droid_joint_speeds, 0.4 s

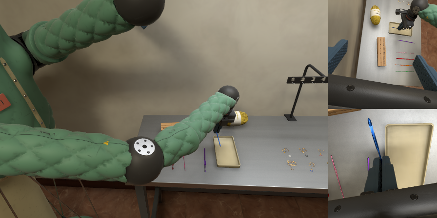R joints 72 -12 -86 54 -98 81 -43, 789 372 102, -14 15 -98, 95 30 -9, 3. L joints 109 -22 74 143 -81 -111 -116, 462 515 560, 68 0 -74, 0 -100 0, 110. Torso joints 776. Camera 729 -457 757, -18 82 -54, 98 18 -6

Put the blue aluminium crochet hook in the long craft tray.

[0.08, -0.16, -0.24, -0.32, -0.22, 0.09, 0.16, 1.00, 0.00, 0.00, 0.00, 0.00, 0.00, 0.00, 0.00, 0.00, 0.000]
